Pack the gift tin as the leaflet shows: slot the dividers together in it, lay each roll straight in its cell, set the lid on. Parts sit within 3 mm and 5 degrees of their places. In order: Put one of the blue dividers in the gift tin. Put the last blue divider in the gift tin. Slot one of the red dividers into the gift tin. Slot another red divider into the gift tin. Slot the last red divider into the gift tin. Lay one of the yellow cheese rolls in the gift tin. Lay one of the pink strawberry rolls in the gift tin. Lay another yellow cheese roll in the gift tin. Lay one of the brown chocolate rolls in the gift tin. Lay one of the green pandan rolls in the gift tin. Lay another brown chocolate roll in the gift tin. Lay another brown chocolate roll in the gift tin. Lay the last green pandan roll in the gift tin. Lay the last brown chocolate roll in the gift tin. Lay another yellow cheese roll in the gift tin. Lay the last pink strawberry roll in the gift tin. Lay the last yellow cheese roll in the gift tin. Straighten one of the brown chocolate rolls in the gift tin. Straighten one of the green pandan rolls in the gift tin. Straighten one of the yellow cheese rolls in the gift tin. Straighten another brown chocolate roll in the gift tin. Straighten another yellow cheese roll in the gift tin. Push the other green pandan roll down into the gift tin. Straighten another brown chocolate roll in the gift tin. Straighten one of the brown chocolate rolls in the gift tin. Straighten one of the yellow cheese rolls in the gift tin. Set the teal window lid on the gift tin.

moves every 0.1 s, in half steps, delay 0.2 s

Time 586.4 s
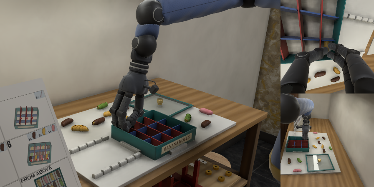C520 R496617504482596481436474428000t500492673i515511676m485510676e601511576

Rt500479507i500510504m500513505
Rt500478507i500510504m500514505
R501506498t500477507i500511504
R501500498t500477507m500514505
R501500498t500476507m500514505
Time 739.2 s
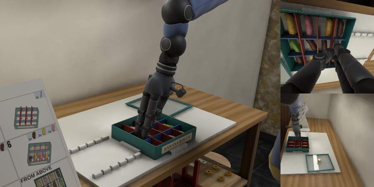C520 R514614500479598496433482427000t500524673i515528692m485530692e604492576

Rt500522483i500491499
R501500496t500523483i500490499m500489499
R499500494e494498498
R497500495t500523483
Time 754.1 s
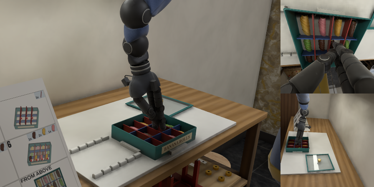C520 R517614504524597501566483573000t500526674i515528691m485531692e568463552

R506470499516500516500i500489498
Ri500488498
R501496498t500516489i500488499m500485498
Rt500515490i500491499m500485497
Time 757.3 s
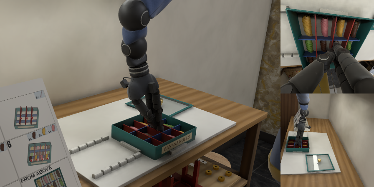C520 R516616503524597501566483573000t500523675i515528692m485528692e567465552

R503498500
R500494497i500482497
R499488494i500480496
R496486492i500481496
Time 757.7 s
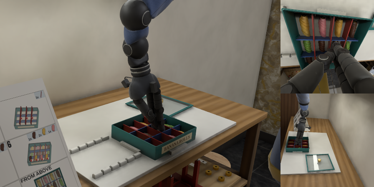C520 R517616504524597501566483573000t500523676i515528692m485528692e568465552

R493490489i500483497
R492500491i500484497
R495510493
R498510496
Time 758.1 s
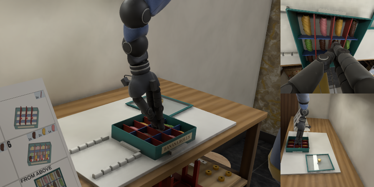C520 R516614503524597501566483573000t500523676i515528692m485528692e567464552

R500504497
R503498500
R504498501
R506498505
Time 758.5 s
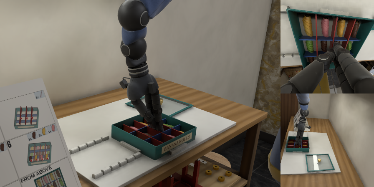C520 R515616503524597501566483573000t500523675i515528692m485528692e566465551

R506498505
R506498502
R503498500
R500494497
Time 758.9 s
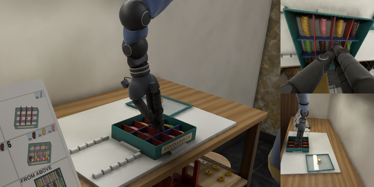C520 R516616504524597501566483573000t500523676i515528692m485528692e567465552

R498486496i500483497
R501480496503500503500
R506476499509500508500i500484497
R510472500513500513500e514468499
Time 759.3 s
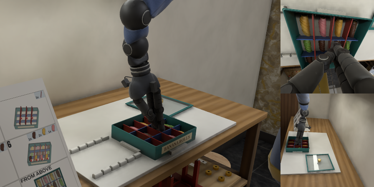C520 R517615504524597501566483573000t500523676i515528692m485528692e568465552

R512466502516500518500
R507470501516500516500
R503484500
hold
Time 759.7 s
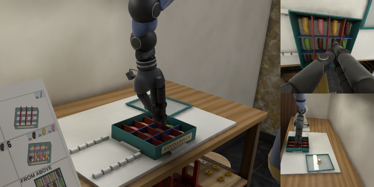C520 R518610505516598509568483572000t500523675i515528692m485528692e571458552

R498500499500500500500
R501498498t500518487m500485498
Ri500485498
R501496486t500518486
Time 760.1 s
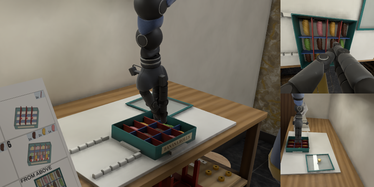C520 R518608505512598512568482571000t500523675i515528692m485528692e571456552

R504496467t500518485i500486498m500486498
R506496443t500519484
R510496422t500519483i500487498m500487498
R511498418t500520482
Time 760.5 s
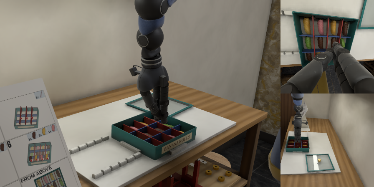C520 R519608502512598512568483571000t500523675i515527691m485527692e570456551

R508500434i500489499m500489499
R507502457t500522480e477506484
R503500481t500525477
Ri500491499m500491499
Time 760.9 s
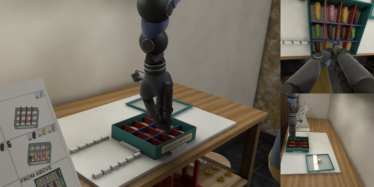C520 R521608487512598513568482571000t500521674i515525691m485525691e562457546

Rt500521481
Rt500520482
hold
hold
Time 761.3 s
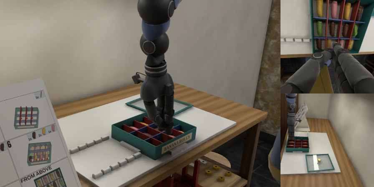C520 R521608485512598512568483571000t500522673i515526692m485526692e561457544

R498496496
hold
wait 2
R496510492494500492500
R492522488484500484500
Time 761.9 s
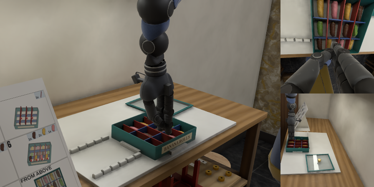C520 R521608485512598512568483571000t500521673i515525691m485526691e561457544

R488528490481500482500
R489526494486500486500
R494518495494500492500
R499512494
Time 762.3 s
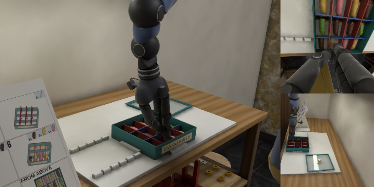C520 R519612483521598504567483572000t500521673i515525691m485526691e560463546

R501504496
R501500498500500500500t500521482i500490499m500490499
R502498501t500522484i500489499m500489499
Rt500523484
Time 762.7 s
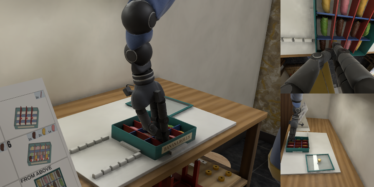C520 R519615483524597501566483573000t500521673i515525691m485526691e559466546

R504498501t500523485i500488498m500488498
R504498501m500487498
Rt500526481
Ri500486498
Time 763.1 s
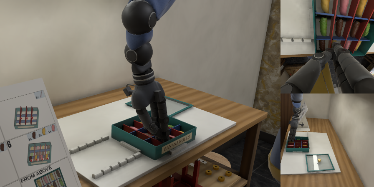C520 R519615483525597501566483573000t500522674i515527692m485527692e559466546

R500494497t500525482
R498490496i500485498m500485498
R497490495t500524483
R496496492t500524484
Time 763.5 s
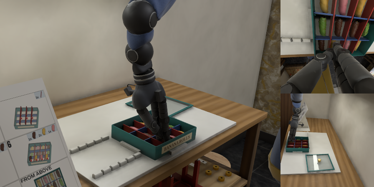C520 R520615484525597501566483573000t500523675i515527691m485527691e559466546

R498502493t500524483
R498508496t500523484
Rt500522485i500484497m500484497
Rt500520486
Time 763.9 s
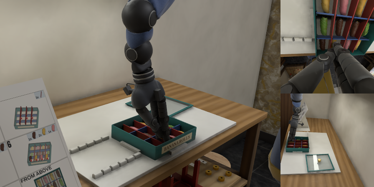C520 R519614483525597501566483573000t500524675i515528692m485528692e559466546

R503498500t500522485
R504498501t500521486
R504498501t500522485
R503498500t500521486
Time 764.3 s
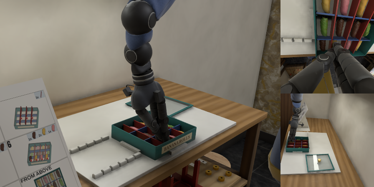C520 R519615483525597501566483573000t500524675i515528692m485529692e559466546

Rt500522485
Rt500520487
R500492497t500522485
R500488497t500520487
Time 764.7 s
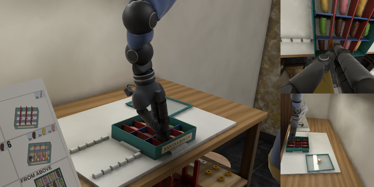C520 R519615484524597501566483573000t500524675i515529692m485529692e559466546

R498490496t500521485
R495496493t500520487
R495504493t500522485e492502494
R498508496t500521486
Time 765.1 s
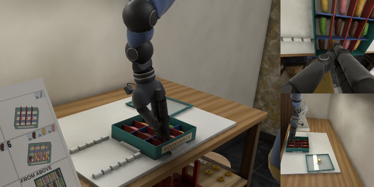C520 R519614483524597501566483573000t500524675i515528692m485528692e560465546

R500506497t500522485
Rt500520486
R503498500t500522485i500483497
R504498501t500520486i500481497
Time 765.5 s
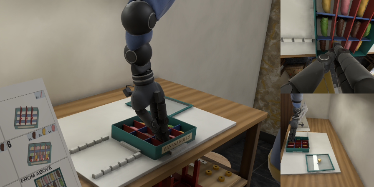C520 R519616483525597501566483573000t500524675i515528692m485528692e558466545

R504498501t500522485i500479496
R504498501t500521486
Rt500523484i500479496
Rt500521486i500477495
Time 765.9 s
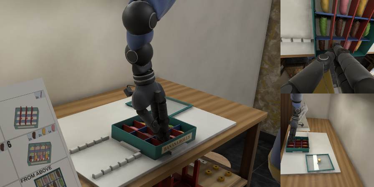C520 R519616484524597501566483573000t500524675i515528692m485528692e559466546

R500492497t500522485i500482497
R500486497t500521486i500484497
R504480498505500507500t500522485
R508476499511500512500t500521486
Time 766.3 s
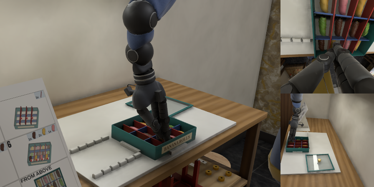C520 R520615484525597501566483573000t500524675i515527692m485528692e559466546

R510470500516500516500t500522485
R507468501517500517500t500521486
R503478500513500513500t500522485
Rt500521486
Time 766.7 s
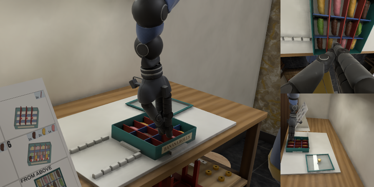C520 R521610485516598509568483572000t500524675i515528692m485528692e561460546

R500498497t500522485
Rt500521486i500484497m500484497
Rt500522485i500485496m500484496
Rt500520487
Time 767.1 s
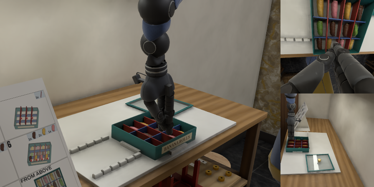C520 R521608485512599512568483571000t500524675i515528692m485528692e561457544

R497504495497500495500t500520486m500485496
R489516488487500487500t500516488i500486497m500486497
R483524486483500483500i500484498m500485498
R485526490484500484500t500516487m500484498
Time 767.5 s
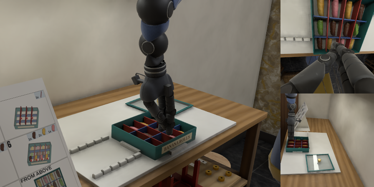C520 R521609484514598511568482571000t500528673i515527690m485527690e561458544

R489522494489500488500t500517486i500485499m500485499
R497518495t500518484i500487499m500487499
R500510497t500519483i500488499m500488499
Rt500520483i500488499m500489499
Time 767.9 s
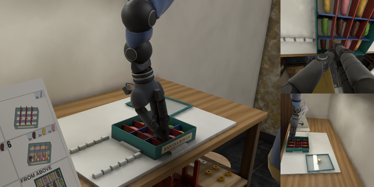C520 R518614482525597501566483573000t500525674i515527692m485527692e559465545

R501498498t500522483i500485498m500486498
R503498500t500524481i500482497e502498501
R504498501t500523483i500480496m500485498e500496497
R504498501t500525482i500479496e503500503
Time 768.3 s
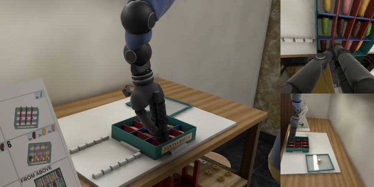C520 R518615482524597501566483573000t500523675i515527692m485527692e558467546

Ri500477495
Rt500524483i500476494
R501496498i500474493
R500490497t500524483i500474492
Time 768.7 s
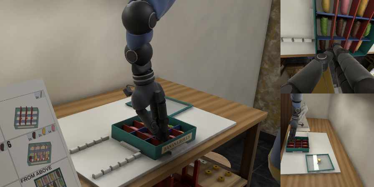C520 R519615483524597501566483573000t500523675i515526691m485526692e559466546

R498490496t500523484i500477493m500484497
R495492493i500484496m500484497
R495500493t500521485i500490499
R497506495t500520486i500491499
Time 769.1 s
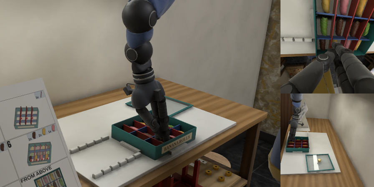C520 R519614483524597501566483573000t500525675i515523690m485528692e559465546

R500508497i500491499
R500504497i500491499
R501500498
Rt500521485i500489499
